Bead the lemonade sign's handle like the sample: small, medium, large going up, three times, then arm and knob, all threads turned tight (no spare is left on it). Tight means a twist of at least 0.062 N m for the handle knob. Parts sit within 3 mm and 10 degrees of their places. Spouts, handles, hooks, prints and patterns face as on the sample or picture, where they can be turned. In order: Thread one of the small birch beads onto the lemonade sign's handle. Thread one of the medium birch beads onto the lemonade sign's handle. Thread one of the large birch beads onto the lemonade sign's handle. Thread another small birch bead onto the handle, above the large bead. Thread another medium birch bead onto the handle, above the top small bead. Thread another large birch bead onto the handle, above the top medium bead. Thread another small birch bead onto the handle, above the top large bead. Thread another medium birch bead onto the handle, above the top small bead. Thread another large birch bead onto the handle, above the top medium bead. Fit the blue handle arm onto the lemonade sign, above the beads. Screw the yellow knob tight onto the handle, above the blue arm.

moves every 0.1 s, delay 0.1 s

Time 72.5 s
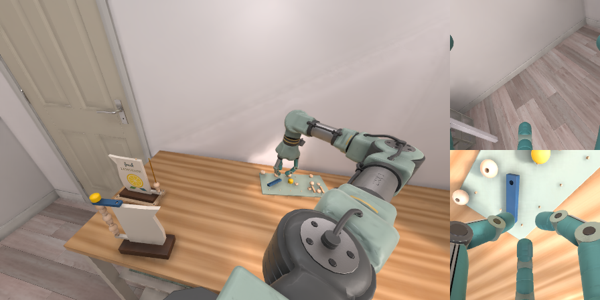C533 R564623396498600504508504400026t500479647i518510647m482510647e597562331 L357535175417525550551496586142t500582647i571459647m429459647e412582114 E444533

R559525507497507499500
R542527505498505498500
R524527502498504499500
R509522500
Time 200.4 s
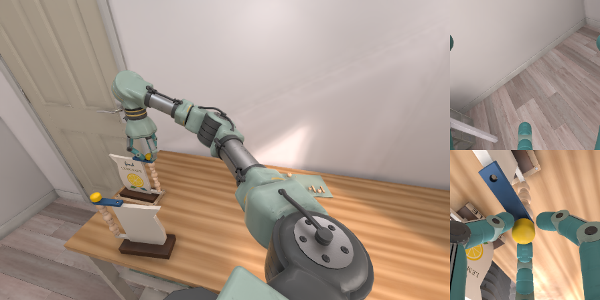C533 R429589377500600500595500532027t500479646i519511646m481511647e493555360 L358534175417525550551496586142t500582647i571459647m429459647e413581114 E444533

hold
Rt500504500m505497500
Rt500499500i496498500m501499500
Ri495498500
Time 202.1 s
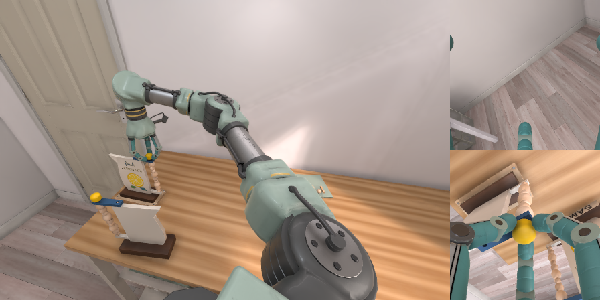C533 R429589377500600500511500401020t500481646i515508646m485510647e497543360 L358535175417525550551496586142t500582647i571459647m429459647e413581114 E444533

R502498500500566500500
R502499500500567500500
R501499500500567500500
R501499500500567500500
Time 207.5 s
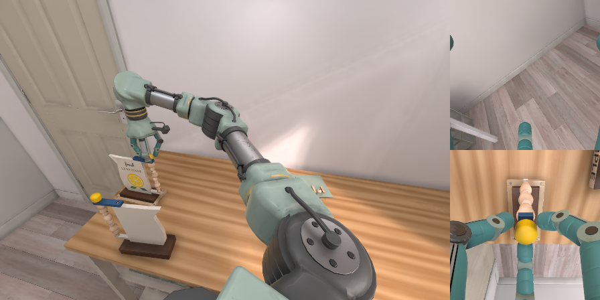C533 R430589377500600500448500415028t500479647i519511646m481511647e495550361 L358535175417525550551496586142t500582647i571459647m429459647e413582114 E444533

R502499500500432500500e494511499
R502499500500433500500
R502499500500433500500e498501499
R501498499500432500500e498499499
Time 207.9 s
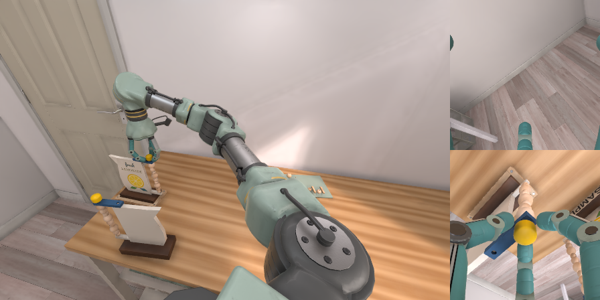C533 R430590377500600500522500403028t500479647i519511646m481511647e494554360 L358535175417525550551496586142t500582647i571459647m429459647e413582114 E444533

R501498500500432500500e498497499
R501498500500432500500e498500499
R502499500500432500500e498502499
R502499499500432500500e497501500
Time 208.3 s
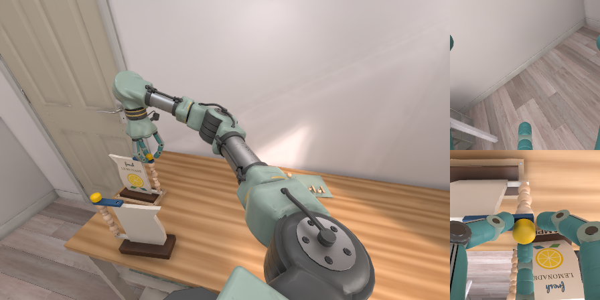C533 R429589377500600500579500438028t500479647i519511646m481511647e494553360 L358535175417525550551496586142t500582647i571459647m429459647e413582114 E444533

R502499499500432500500
R501498500500436500500
R501500500500453500500
hold
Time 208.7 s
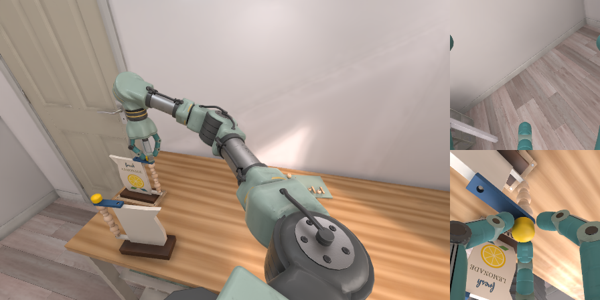C533 R430590377500600501599500511028t500478647i519511646m481511647e494555360 L358536175417525550551496586142t500582647i571459647m429459647e413583114 E444533

hold
hold
hold
hold
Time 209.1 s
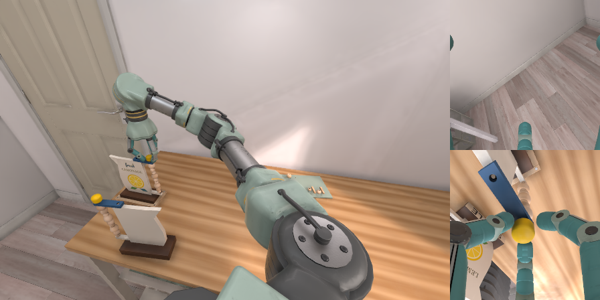C533 R430590377500600501595500532028t500478647i519511646m481511647e493557360 L358536175417525550551496586142t500582647i571459647m429459647e413583114 E444533

Rt500505500i496498500m504498500
hold
Rt500503500i496497500m504498500
Rt500499499i496497500m504497500
Ri498499500m500499500
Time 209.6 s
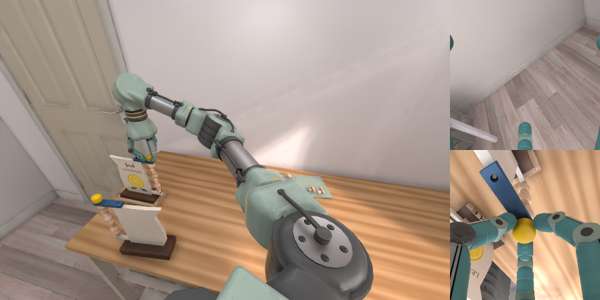C533 R429590377500600501595500532022t500481647i516509647m484510647e493557360 L358536175417525550551496586142t500582647i571459647m429459647e413583114 E444533

Rt500506498i496498498m504497498
R502499500500511500500
R502499500500531500500
R502499500500550500500
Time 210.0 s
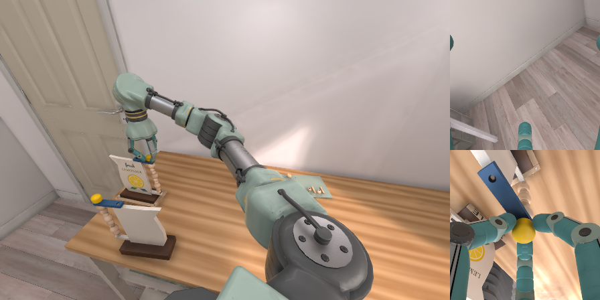C533 R430591377500600500598500521020t500481647i515509646m484509647e494556360 L358536175417525550551496586142t500582647i571459647m429459647e413583114 E444533

R502499500500562500500i497498498
R502499500500566500500
R502498500500567501500
R502498500501566501500
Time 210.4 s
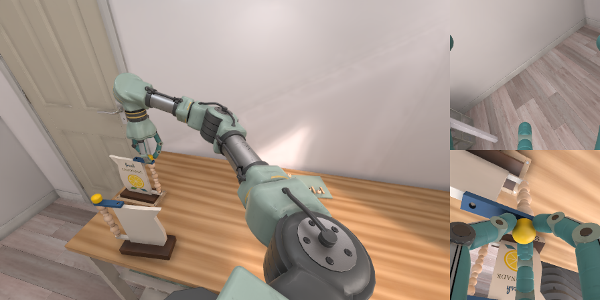C533 R429591377500600500587500451020t500482647i515509646m484509647e496550361 L358536175417525550551496586142t500582647i571459647m429459647e413583114 E444533

R502499500501566500500
R502499500500566500500
R502499500500567500500
R502498500500567501500
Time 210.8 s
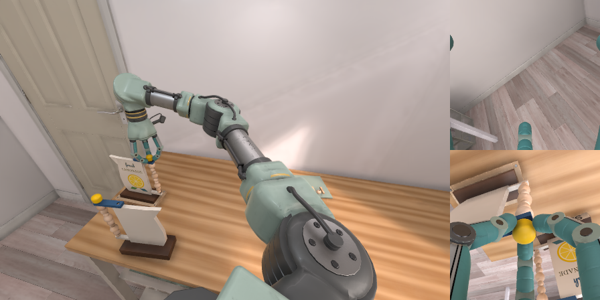C533 R430591377501600500530500405020t500482647i515509646m484510647e497545360 L358536175417525550551496586142t500582647i571459647m429459647e413583114 E444533

R502499500500567501500
R502499500500566501500
R502499500500566500500
R502499500500566500500
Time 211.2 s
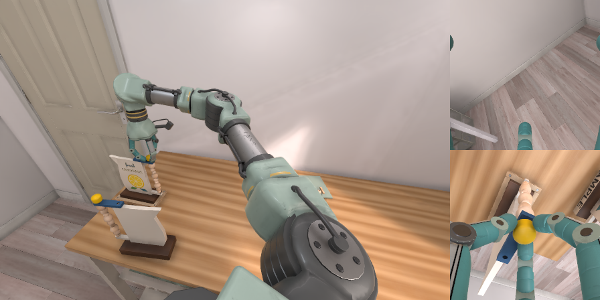C533 R430591377500600500456500410020t500482647i515509646m484510647e498540360 L358536175417525550551496586142t500582647i571459647m429459647e413583114 E444533

R502499500500567500500
R502498500500567500500
R502499500500567500500
R502499500500567500500t500503499m505496498
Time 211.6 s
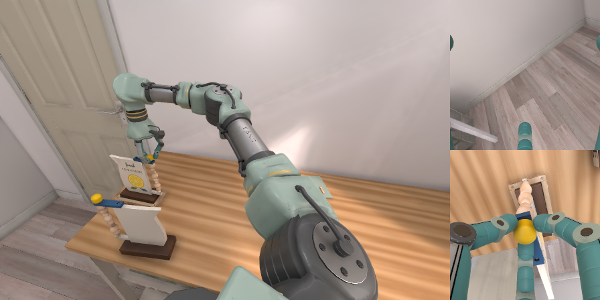C533 R430591377500600500410500457020t500483647i515509646m484510647e498537359 L358536175417525550551496586142t500582647i571459647m429459647e413583114 E444533

R502499500501566500500
R502499500501566500500
R502499500500566500500
R502499500500556500500
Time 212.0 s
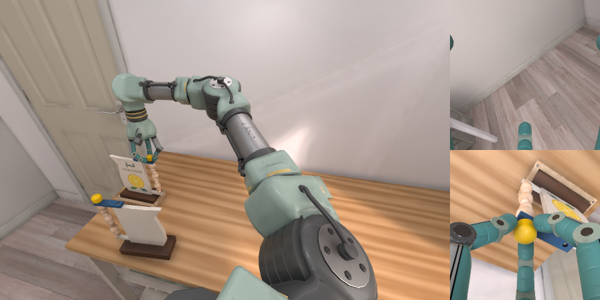C533 R430591377500600501408500540020t500482647i516509646m484510647e498531357 L358536175417525550551496586142t500582647i571459647m429459647e413583114 E444533

R502499500500535500500
Re498503500
R502499500500505501500
Rm504495497
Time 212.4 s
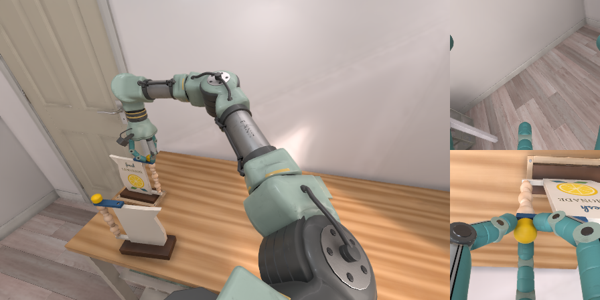C533 R430591377501600500425500566020t500482647i516509646m485510647e498530357 L358536175417525550551496586142t500582647i571459647m429459647e413583114 E444533

hold
Ri495499499
R502499500500503500500
R502499500500518500500
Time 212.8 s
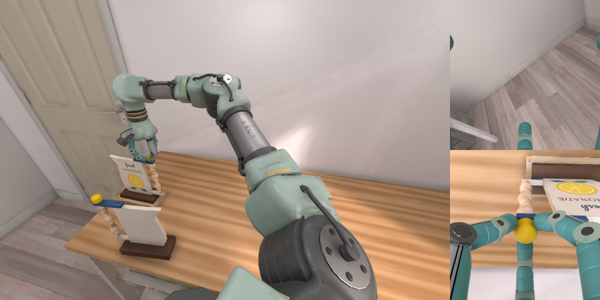C533 R430591377500600500426500567020t500483647i517509647m485509646e498530357 L358536175417525550551496586142t500582647i571459647m429459647e413583114 E444533

R502499500500536500500m504497498e495498498
R501498500500550500500i494499498e496499498
R502499500500556500500
R502498500500558500500m503498499e496500499
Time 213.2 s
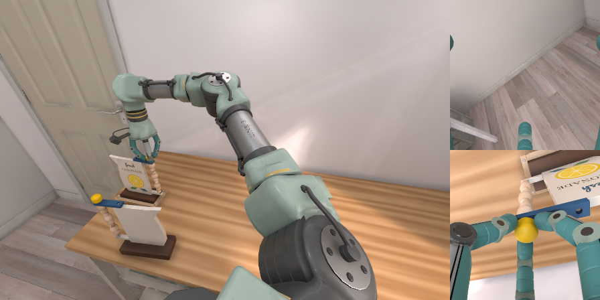C533 R430591377500600500465500593020t500483647i517510647m485509646e498529357 L358536175417525550551496586142t500582647i571459647m429459647e413583114 E444533

R501499500501559500500e497501499
R501499500501559500500e497504500
R502499500501559500500i493498497
R502499500500558500500
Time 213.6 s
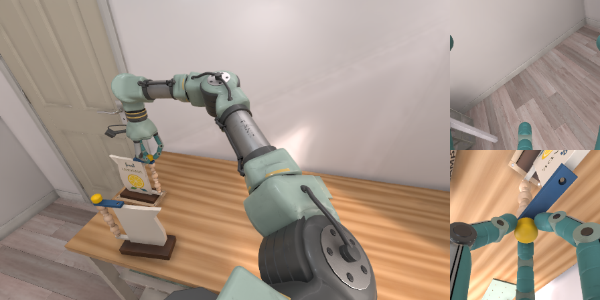C533 R430591377500600501522499597020t500483647i517510647m485509646e497529357 L358536175417525550551496586142t500582647i571459647m429459647e413583114 E444533

R502498500500555501500m503498499
R502498500500540501500
hold
R502499500500508500500
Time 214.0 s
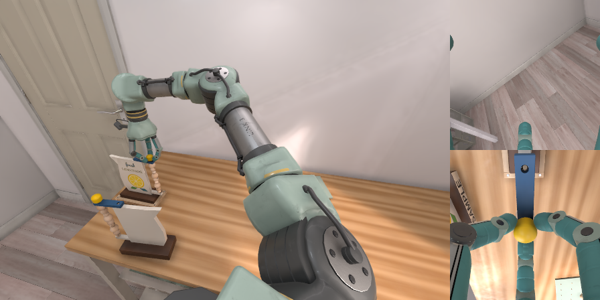C533 R430591377500600500571500570020t500482647i516510647m486509646e497526356 L358536175417525550551496586142t500582647i571459647m429459647e413583114 E444533

hold
hold
hold
R501498500500498500500t500502499i497498499m501499499
R501498500500493500500t500499500i500500501m501500500
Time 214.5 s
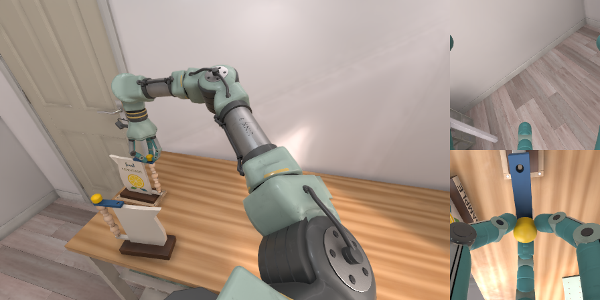C533 R430591377500600500573500568020t500482647i516510647m486509646e497526355 L358536175417525550551496586142t500582647i571459647m429459647e413583114 E444533

R501498500500475500500t500498500i501501500m499501500
R501499500500456500500t500497500i503501500m498501500
R502499500500441500500t500497500i503502500m497502500
R502500500500435500500i503501500
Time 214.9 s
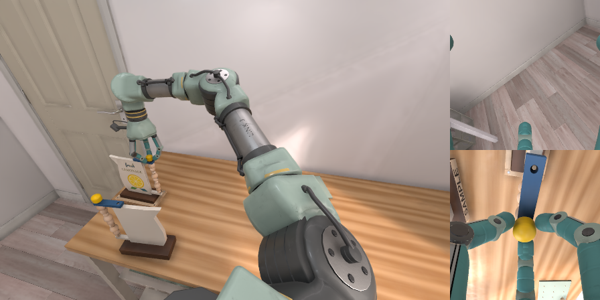C533 R429590377500600500541499591025t500478647i518511647m484510646e497529357 L358536175417525550551496586142t500582647i571459647m429459647e413583114 E444533

R502499500500433500500i501500500m498501500
R501499500499432500500t500500499m498500500
R501499500499432500500
R502499500500432500500
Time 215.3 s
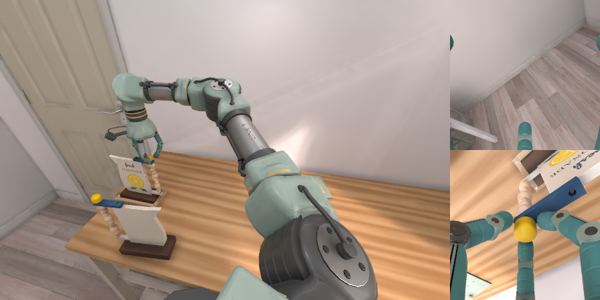C533 R429590377500600500475500597028t500477647i519512647m482511647e498533358 L358536175417525550551496586142t500582647i571459647m429459647e413583114 E444533

R502499500500432500500
R502499500500432500500
R501499499500432499500
R501499500500432500500
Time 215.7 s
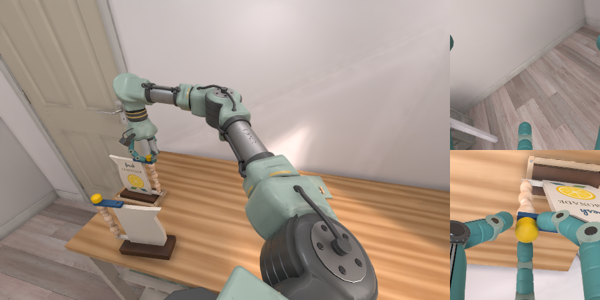C533 R430591377500600500410500543028t500478647i519512647m481511647e498540360 L358536175417525550551496586142t500582647i571459647m429459647e413583114 E444533

R501499500500432500500
R502499500500432500500
R502499500500432500500
R501499500500432500500
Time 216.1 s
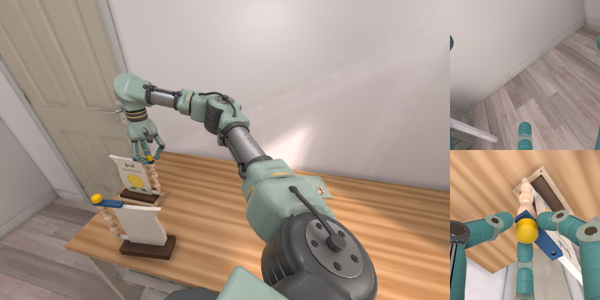C533 R430590377500600500406500467028t500478647i519512647m481511647e497545361 L358536175417525550551496586142t500582647i571459647m429459647e413583114 E444533

R501499500500432499500
R501499499500432499500
R501499499500432500500
R501498500500432500500
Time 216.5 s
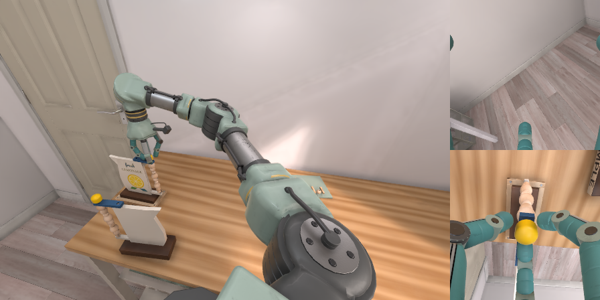C533 R430590377500600500456500410028t500478647i519512647m481511647e496550361 L358536175417525550551496586142t500582647i571459647m429459647e413583114 E444533

R501499500500432500500
R501499500500433500500e493512498
R502499500500433500500e496507499
R502499500500432500500e498503499
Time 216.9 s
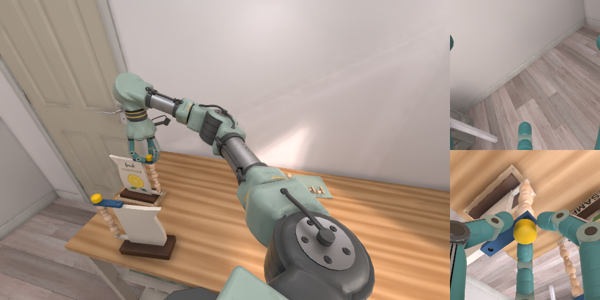C533 R429590377500600500532500405028t500478647i519512647m481511647e494554360 L358535175417525550551496586142t500582647i571459647m429459647e413582114 E444533

R502498500500432500500e498497500
R502499499500432499500
R501498500500432500500e497499499
R501500499500432500500e498502499
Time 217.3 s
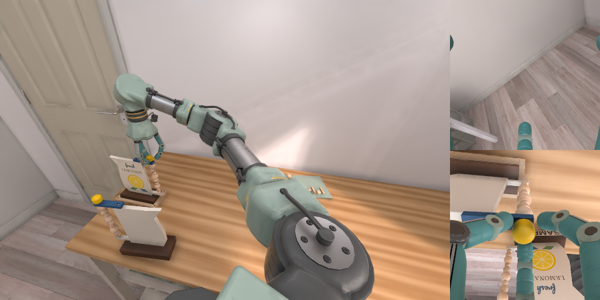C533 R430591377500600500584500446028t500478647i519512647m481511647e495555360 L358536175417525550551496586142t500582647i571459647m429459647e413584114 E444533

R501500500500432500500
R502498500500436500500
R501498500500453500500
hold
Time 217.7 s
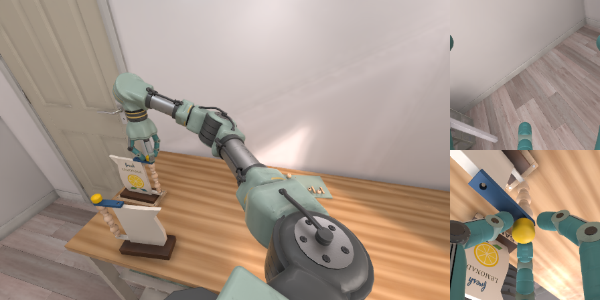C533 R430591377500600501598500519028t500478647i519512647m481511647e494555360 L358536175417525550551496586142t500582647i571459647m429459647e413583114 E444533

hold
hold
R502499499
hold
hold
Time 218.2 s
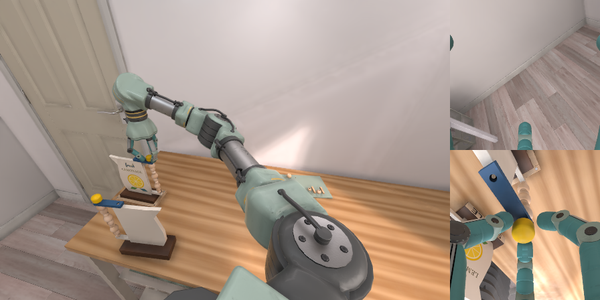C533 R430591377500600501595500533028t500478647i519512647m481511647e494557360 L358536175417525550551496586142t500582647i571459647m429459647e413583114 E444533

Rt500505500i495497500m504497500
hold
Rt500505500i495496500m504498500
Rt500499500i495496500m505498500
Rt500503499i497498499m503499499
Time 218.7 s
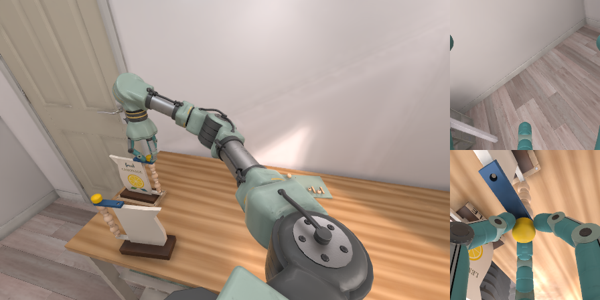C533 R430590377500600501595500532021t500480647i515509648m484509647e494557360 L358536175417525550551496586142t500582647i571459647m429459647e413583114 E444533

Rt500505498i495497497m505497498
R501499500500511500500
R501499500500531500500m504498498
R501499500500550500500
R502499500500562500500m503496497
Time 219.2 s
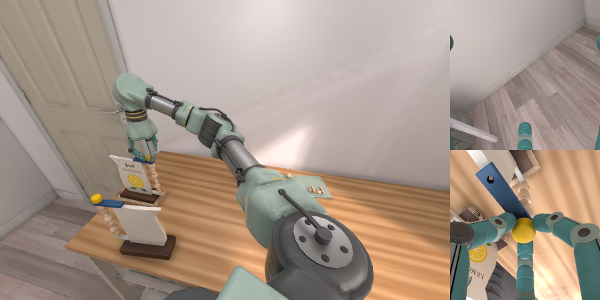C533 R429591377500600500598500521020t500481647i515508647m485509647e494556360 L358536175417525550551496586142t500582647i571459647m429459647e413583114 E444533

R502498500500566501500i495500498m503494497
R502498500500567501500
R501498500501566501500
R501498500500566500500
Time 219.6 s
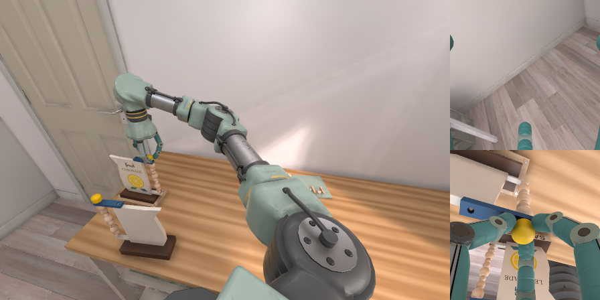C533 R430591377500600500587500451020t500481647i515508647m485509646e496550361 L358536175417525550551496586142t500582647i571459647m429459647e413583114 E444533

R501498500500567500500
R502498500500567500500
R502498500500567500500
R502499500500567500500
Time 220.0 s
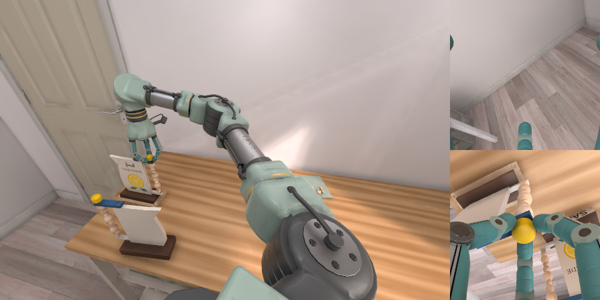C533 R430591377500600500521500402020t500481647i515509647m485509646e497544360 L358536175417525550551496586142t500582647i571459647m429459647e413583114 E444533

R502498500500567501500
R502498500501567500500
R502498500501566500500
R502499499500566500500
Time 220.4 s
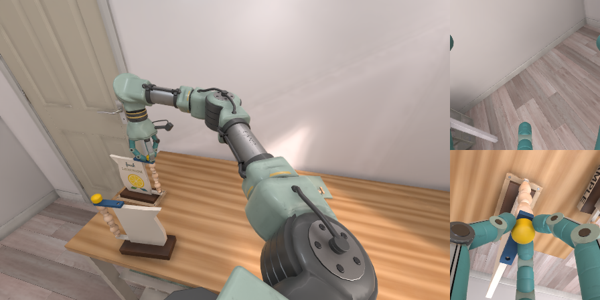C533 R430591377500600500447500415020t500481647i514509646m484509646e498539360 L358536175417525550551496586142t500582647i571459647m429459647e413583114 E444533

R502499500500566501500
R502499500500567501500
R502498500500567500500
R502498500500567500500
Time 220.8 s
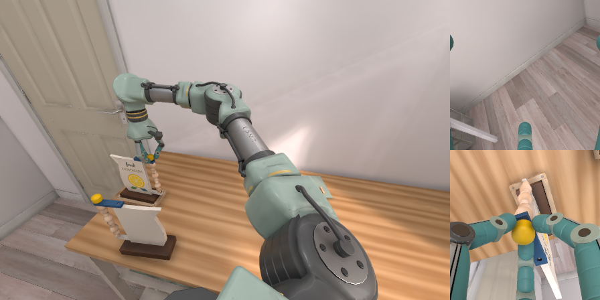C533 R430591377500600500403500475020t500482647i514509647m484509647e498534358 L358536175417525550551496586142t500582647i571459647m429459647e413583114 E444533

R502498500500567500500e495482493
R502498500501567500500e496487494
R502498500501555500500
R502499499500535500500t500502499i494500498
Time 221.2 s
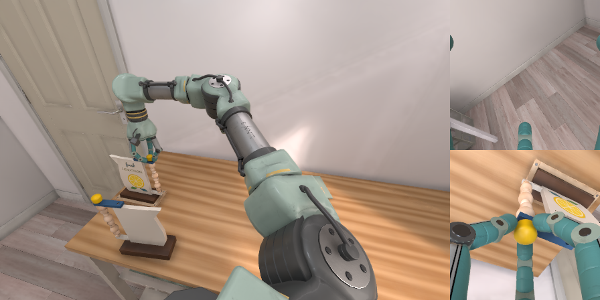C533 R430591377500600500409500541020t500483646i516509647m483509647e498530357 L358536175417525550551496586142t500582647i571459647m429459647e413583114 E444533

Ri493500498
hold
Rt500501500m505496498
hold
